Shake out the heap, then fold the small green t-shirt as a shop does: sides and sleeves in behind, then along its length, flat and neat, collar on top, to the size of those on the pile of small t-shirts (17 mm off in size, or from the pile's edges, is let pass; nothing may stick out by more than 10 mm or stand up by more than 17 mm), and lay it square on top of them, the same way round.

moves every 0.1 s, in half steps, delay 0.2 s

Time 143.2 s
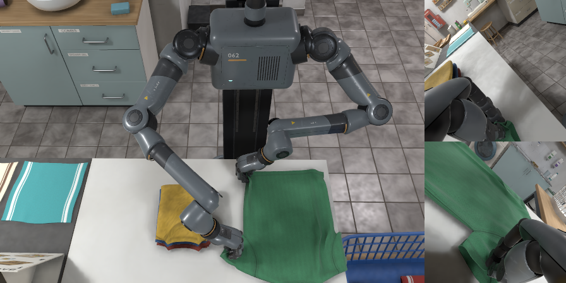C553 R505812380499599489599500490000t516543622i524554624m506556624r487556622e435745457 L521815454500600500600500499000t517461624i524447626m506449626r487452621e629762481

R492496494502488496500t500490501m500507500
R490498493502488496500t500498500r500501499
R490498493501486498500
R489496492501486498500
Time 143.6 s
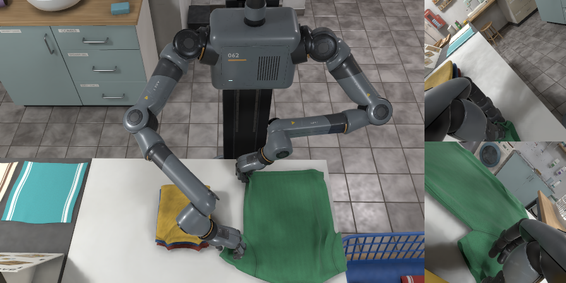C553 R503810379501600490600498497032t517522624i526570625m506571625r485570621e435745456 L521815454500600500600500499000t517461624i524447626m506449626r487452621e629762481

R489498492502488496500m500499500
R488500493502488496500
R488500493501486498500
R490498493501486498500
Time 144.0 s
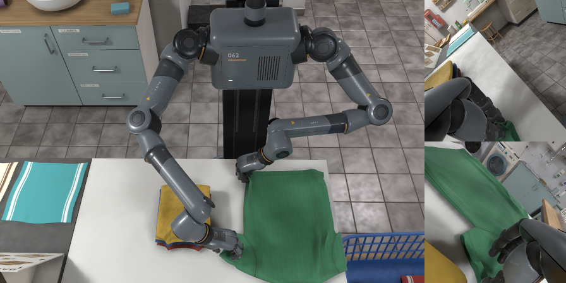C553 R501810377504600491600496507031t517523624i526571624m506571624r485571621e438744455 L521815454500600500600500499000t517461624i524447626m506449626r487452621e629762481

R492500494502488496500
R494500494502488496500
R495502497501490498500
R498506499501492498500
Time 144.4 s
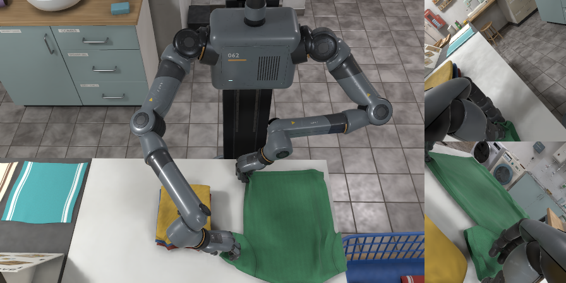C553 R499810376507599493598494517031t517523624i526571624m506570624r485571621e442744453 L521815454500600500600500499000t517461624i524447626m506449626r487452621e629762481

R498516499
R501524498
R500526500
R500520500
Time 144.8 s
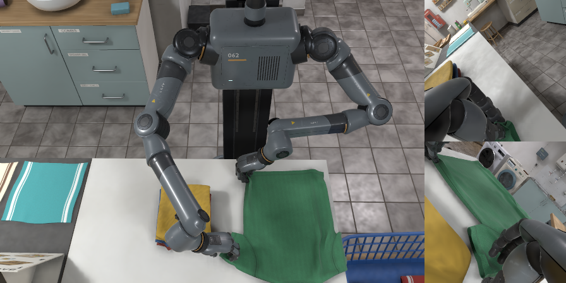C553 R499812376509599493597493522031t517523624i526571624m506570624r485571621e445744451 L521815454500600500600500499000t517461624i524447626m506449626r487452621e629762481

R500512500
R500504500
hold
hold
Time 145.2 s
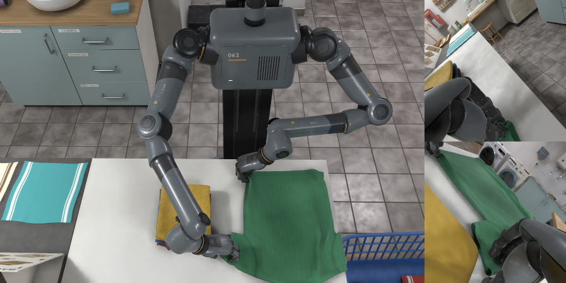C553 R499815376509599493597493522031t517523624i526571624m506570624r485571621e447746451 L521815454500600499600500499000t517461624i524447626m506449626r487452621e629762481

R502504501t500505500i500496500m500495500r500495500
R504504500
R506504501i500496500m500495500
R508504502t500505500i500496500m500495500r500495500
R508502502t500505500i500496500m500495500r500495500
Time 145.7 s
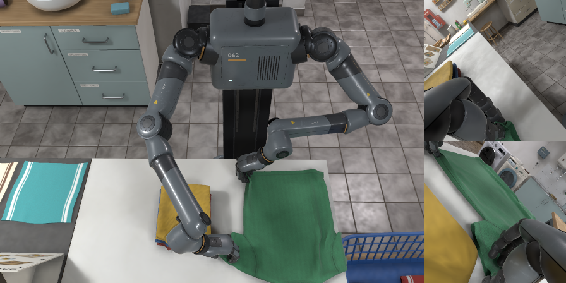C553 R499815376508599493597493522025t517526624i525568625m506566625r486567621e447746451 L521815454500600499600500499000t517461624i524447626m506449626r487452621e629762481

R506502501t500505500i500496500m500495500
R506502501t500505500i500496500m500495500r500495500
R506502501t500505500i500496500m500495500r500495500
R506502501t500505500i500495500m500495500r500495500
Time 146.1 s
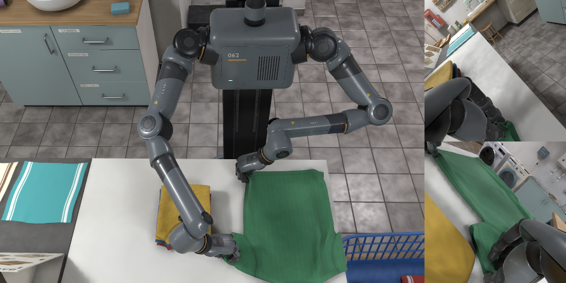C553 R501815376508599493597493522015t517530624i525563625m506561625r486562621e447746451 L521815454500600500600500499000t517461624i524447626m506449626r487452621e629762481

R506502501t500506500i500495500m500495500r500495500
Rt500506500i500495500m500495500r500495500
Rt500506500i500495500m500495500r500495500
Rt500506500i500495500m500494500r500495500
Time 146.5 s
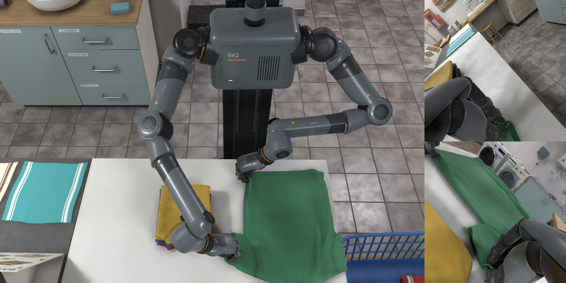C553 R502815377509599493597493522004t516536624i524557625m506555625r487556621e447746451 L521815454500600500600500499000t517461624i524447626m506449626r487452621e629762481

Rt500507499i499494500m500494499r500495500
Rt500508499i499494499r500496500
Rt501506498m500496498
R498502499t502521493i499490496m500492496
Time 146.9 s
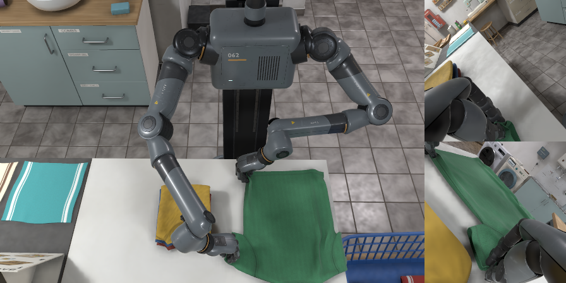C553 R502815377509599493597493522000t516538625i524554626m506552626r487550621e447746451 L521815454500600500600500499000t517461624i524447626m506449626r487452621e629762481

Rt505534485i499482492m500488494r500499500
Rt507544477i498476488m500485492
Rt507542477i498477488
hold
hold
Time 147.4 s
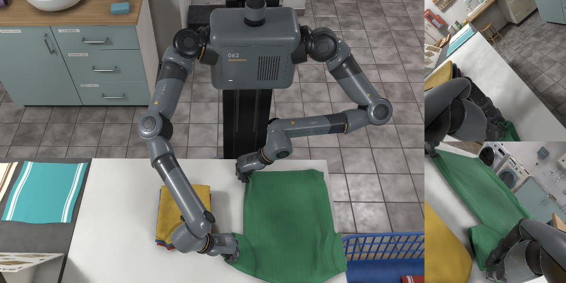C553 R502815377509599493597493522000t515541624i524551625m506552626r487548621e447746451 L521815454500600500600500499000t517461624i524447626m506449626r487452621e629762481

R498498499e496492498 L500502500
R494494499 L497498501
R492490498 L493496501
R491488500 L490492502
R488490501 L490492502
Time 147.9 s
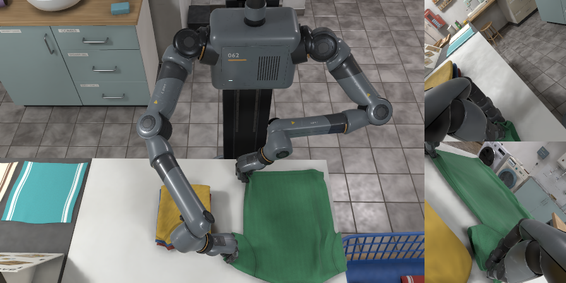C553 R502814377508599493597493522000t515542624i524551625m506552626r487547621e446745451 L521815454500600500600500499000t517461624i524447626m506449626r487452621e629762480

R484492500499502497500 L488494501501500498500
R482494500 L487498500500500496500
R482496500500504496500 L484498500499500493500
R481498501502506496500 L484500500499500493500
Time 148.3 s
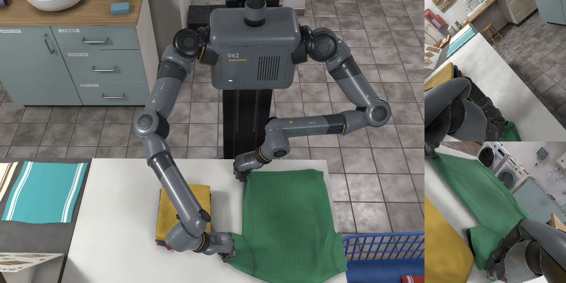C553 R499812376509599493597492521000t515542624i524551625m506552626r487547621e444745452 L519814454501600500600499499000t517461624i524447626m506449626r487452621e627762479

R479498500502506496500 L484500500499500493500
R479498500500506496500 L484500500499500493500
R479498500500506496500 L483500502501500494500
R478500499500506496500 L483500502499500493500
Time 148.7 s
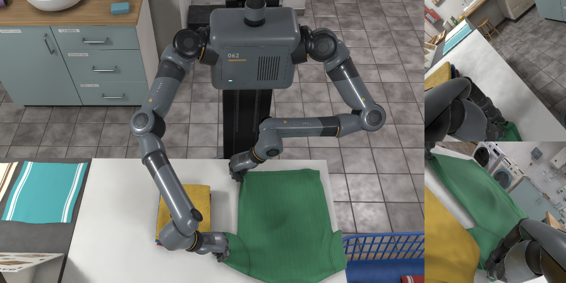C553 R495812376512599493598490518000t515542624i524551625m506552626r487547621e441745453 L515814454506600500600494499000t517461624i524447626m506449626r487452621e622764476

R477500501500504496500 L482500500499500493500
R477500501500504496500 L481500501499500493500
R477498501500506496500 L483500502499500493500
R477500501502506496500 L483498502500500496500
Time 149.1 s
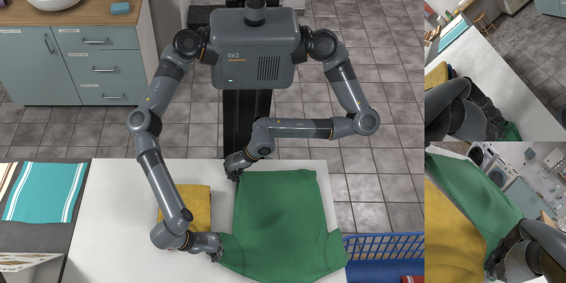C553 R490811376515599493598486514000t515542624i524551625m506552626r487547621e438746455 L512814454511599500599489499000t517461624i524447626m506449626r487452621e617765472

R482500500502504496500 L486498501500500496500
R487500500t507537480i498480490 L488500501500500496500
R488500501501502498500t505531485i499484492m500487493 L491500500
Rt504524490i499488495m500489495
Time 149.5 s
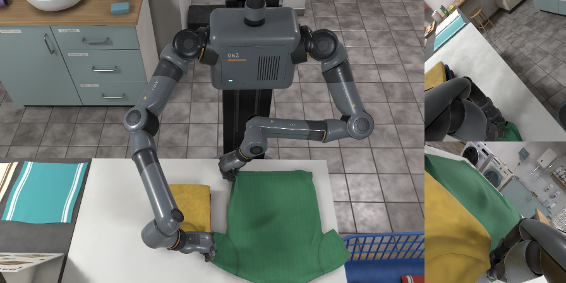C553 R486811376517598493598483510000t515542624i524550625m506552626r487547621e436746457 L508813454516599500599484499000t516461624i524447626m506449626r487452621e612766469

Rt504522491i499489495m500490495 L499500502
Rt504523491
Ri499488495m500489495
Rt504524490
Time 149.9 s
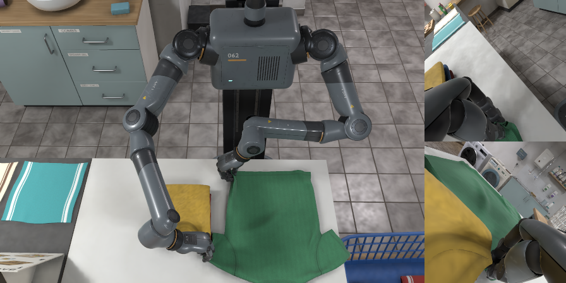C553 R484811376518598493598483509000t515541624i524551625m506552626r487547621e435746457 L507814454517599500599483499000t516461624i524447626m506449626r487452621e610766468

Rt504521492i499489496m500490495
hold
Rt504522491i499489495
R500498500t504523491m500489495
R502492501499502502500i499489495 L502498501
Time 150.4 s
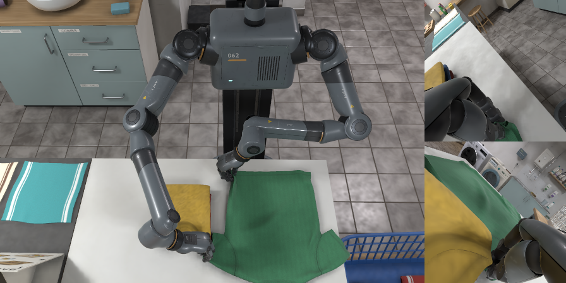C553 R484811376518598493598483509000t515541624i524551625m506552626r487547621e435746457 L507814454517599500599483499000t516461624i524447626m506449626r487452621e610766468

R506486501498502504500 L503494499501500503500
R511484501500502504500t504523491 L504492500500500504500
R513480500500502504500e492484498 L506492501499500506500
R516478500499504506500t504524490i499488495 L507492499501500507500
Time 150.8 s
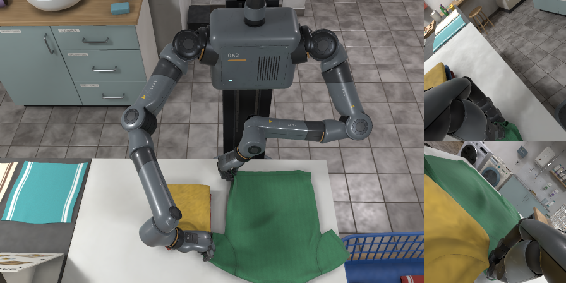C553 R485809377516598493598484508000t515541624i524551625m506552627r487547621e434746458 L507813454516599500599484499000t516461624i524447626m506449626r487452621e611766469

R519476499498504508500 L507490499500500509500
R522474501498504508500 L508490502500500509500
R527472501500504509500 L511488501502500510500
R534472500499504511500 L513488500501500512500
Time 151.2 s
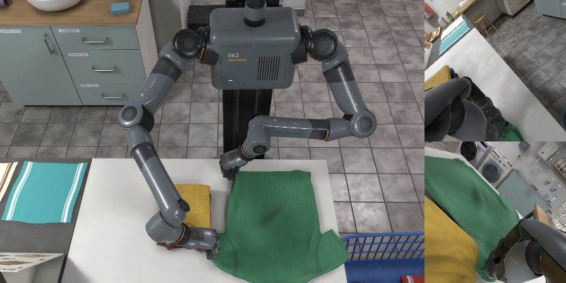C553 R488804376511599492599489506000t515541624i524551625m506552627r487547621e432743458 L509811454510600500600490499000t516461624i524447626m506449626r487452621e614766471

R539472498499506511500 L514488499500500513500
R541476499499506511500 L518490500501500512500
R544476498499504511500 L518490500501500512500
R546480499499504511500 L518492500501500512500
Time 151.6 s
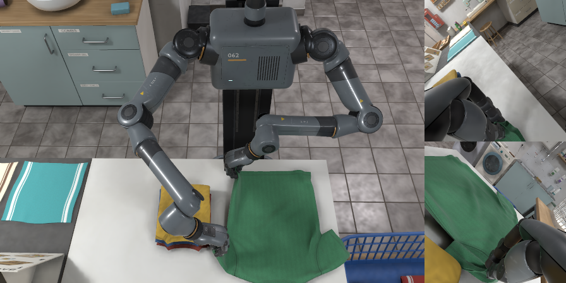C553 R496798376503600491600497502000t515541624i524551625m506552627r487547621e432739456 L511808454501600500600499499000t516461624i524447626m506449626r487452621e620765474

R547482500497506510500 L516492500500500513500
R547488500498506512500e521484482 L518494500500500513500
R550488500498506512500e526484480 L519496499501500512500
R551492498497506510500e529486479 L521498500501500512500
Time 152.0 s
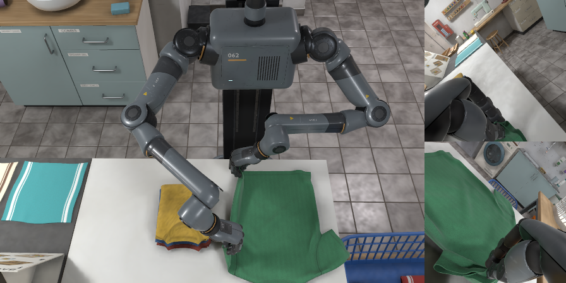C553 R506794376495599490600505498000t515541624i524551625m506552627r487547621e436737453 L515806454491600500600509499000t516461624i524447626m506449626r487452621e627763479

R553496499497504510500e532492483 L520498501500500513500
R550500500499506511500 L518500500500500513500
R550502500499506511500 L519500499501500512500
R551506498499504511500 L521502500502500513500
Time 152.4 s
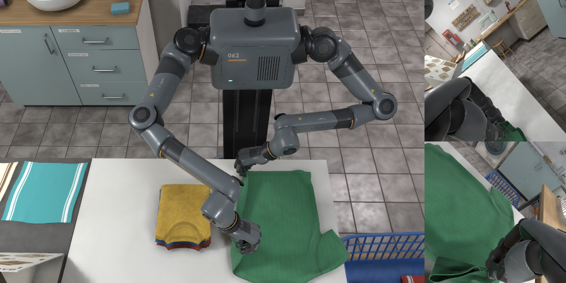C553 R517793376486598489599514494000t515541624i524551625m506552627r487547621e442734449 L519806454482598500598518499000t516461624i524447626m506448626r487453621e633760484

R551510498499504511500 L519504499502500513500
R550514500496506512500 L518506500501500512500m500516491
R546516499496506512500 L518506500500500513500
R544516498497506510500t504525489i499487494 L518506500500500513500
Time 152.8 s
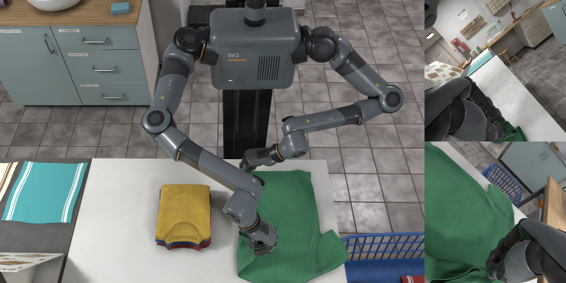C553 R527795375477597490597522490000t515541624i524551625m506552627r487547621e453734445 L522806454473596501596527499000t516461624i524447626m506448626r487453621e638756488

R544520498499506511500 L518508500501500512500
R541524499499504511500 L516510500501500512500
R538526500497504510500 L514512499501500512500
R534528500497506510500t505527488i499485494m500488494 L512510499501500512500
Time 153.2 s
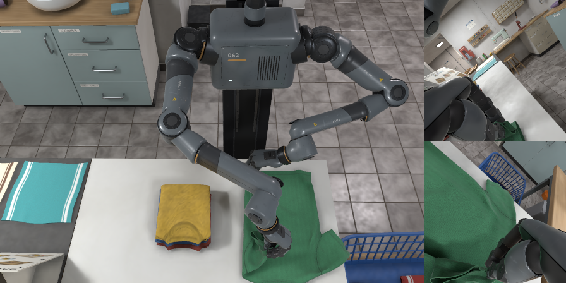C553 R537799375469594490594530486000t515542624i524551625m506552627r487547621e464734443 L526808454464593501593536499000t516461624i524447626m506449626r487453621e642752492

R530526500497504510500 L512510499501500512500e507490504
R523524499498504508500t505529487i499484493 L509510500500500509500
R521524500499504506500t506532485i499482492m500486493 L506508501501500507500
R516522500499502506500 L506508501501500507500
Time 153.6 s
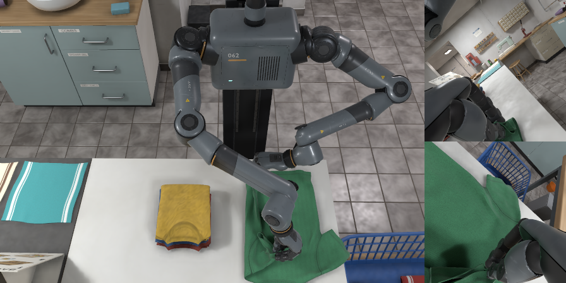C553 R544805375461592490591537482000t515542624i524551625m506552627r487547621e476735443 L529810454456590500590544499000t516461624i524447626m506448626r487453621e644750494

R512518499499502506500t506534483i498481491 L504508500501500507500
R510516498498502504500 L504506502499500506500
R509514500498502504500 L503506499500500504500
hold
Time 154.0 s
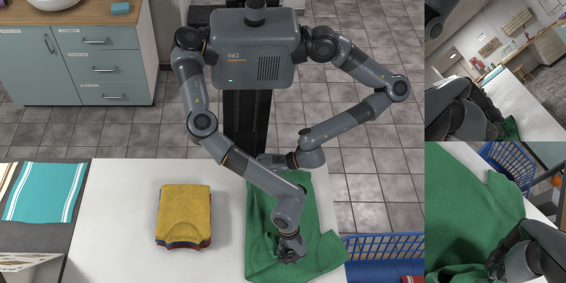C553 R547810375457590491589541480000t515542624i524551625m506552627r487547621e485737444 L530812454451587501587549499000t516461624i524447626m506448626r487453621e644751496

hold
hold
hold
R500500500
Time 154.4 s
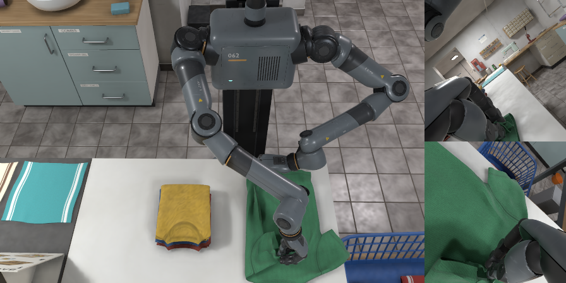C553 R548811375456589491588542479000t515542624i524551625m506552627r487547621e488737445 L530812454450587501587550499000t516461624i524447626m506448626r487453621e644752497

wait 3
R502500501
R506500501
R512500499497502501500
R513500500
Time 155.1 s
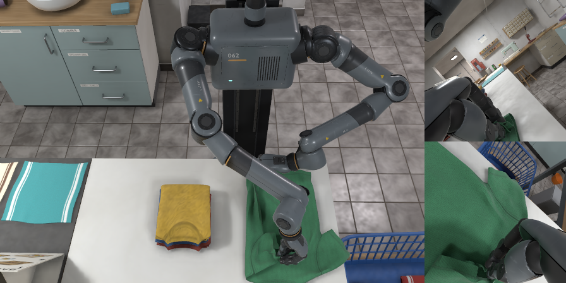C553 R548811375456589491588542479000t515542624i524551625m506552627r487547621e488737445 L530812454450587501587550499000t516461624i524447626m506448626r487453621e644752497

R513502500497502501500
R513502500
R513500500498502499500
R512500502498504499500
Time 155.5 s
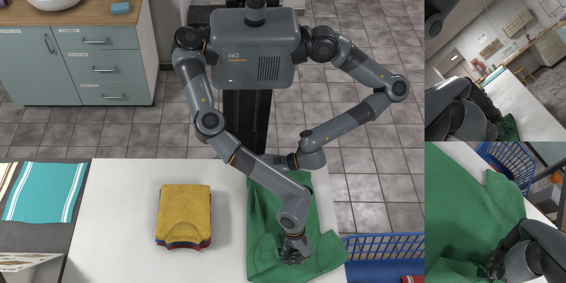C553 R551812375455589490588542477000t515542624i524551625m506552627r487547621e491737446 L530812454450587501587550499000t516461624i524447626m506448626r487453621e644752497

R511500501497502501500
R507500499497500501500
hold
hold
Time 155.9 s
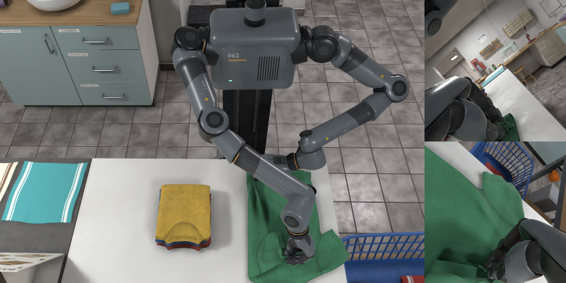C553 R553812375455589490588542475000t515542624i524551625m506552627r487547621e494737447 L530812454450587501587550499000t516461624i524447626m506448626r487453621e644752497

hold
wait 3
L499498502
R500498500t505526488i499488494m500491494r500504501 L499496502t505468484i498519491m500510494r500496500
R500496500t502503497i501505499m500506498r499515502 L500496500t502492495i500498499m500494498r499485501
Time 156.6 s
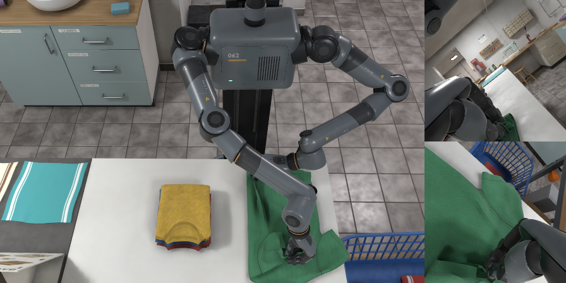C553 R554812375455589489588541475000t515542624i524551625m506552627r487547621e494737447 L530812454450587501587550499000t516461624i524447626m506448626r487453621e644752497

R500494500t502481500i502519501m500519499r498524501 L500496500t500515500i502483500m500480499r498476500
R502494501t501475500i502520501m500518499r498524499 L502494501t500522500i502478499r498475501
R504494500t501473500i502522499m500515499 L504494500t500527501i502478499m500484499r499485499
R504496500t500487500i501511499m500509499 L504496500t500514500i501489499m500490499r499493499
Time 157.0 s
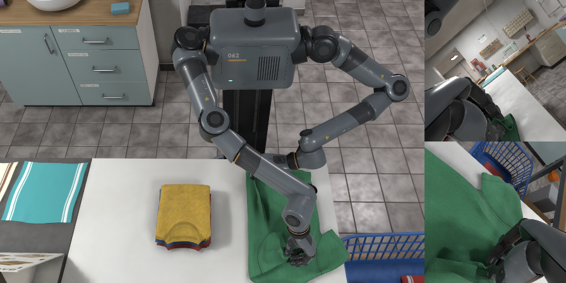C553 R554811375455589489588541475010t517536623i525561625m506563625r486565623e494737447 L530812454450587501587550499010t517465623i525439625m506437625r486435622e644752497

R504496500t500496500 L504496500t500504500i500497500m500495500
R504496500 L504496500
R504494500i500499500 L504496500t500498500
R504494500 L504496500
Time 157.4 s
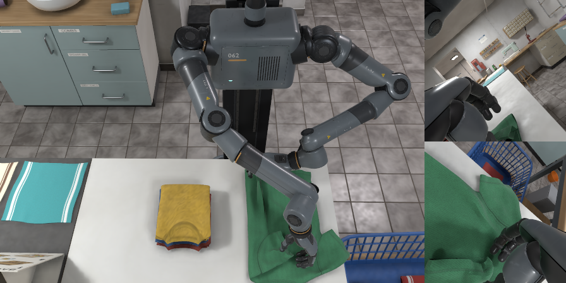C553 R555810375455589489588541475043t517517624i526577625m506575624r485576621e495737447 L531810454450587501587550499044t517484624i526423625m506424625r485424621e645751497

R504496500 L504496500
R504498500 L504498500
hold
R502500501 L502500501
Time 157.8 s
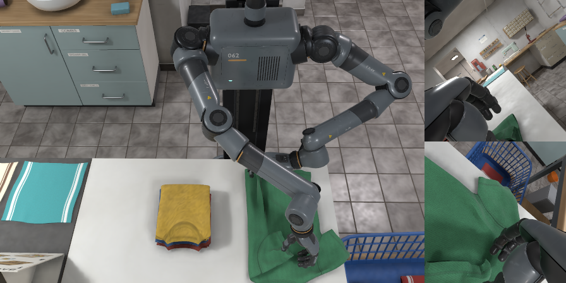C553 R556809375455589489588541475042t517517624i526576625m506576624r485576621e496736447 L532810454450587501587550499042t517482624i526424625m506424625r485424621e645750498

hold
hold
hold
R503488499 L504486500
R506474501e495482493 L509472500
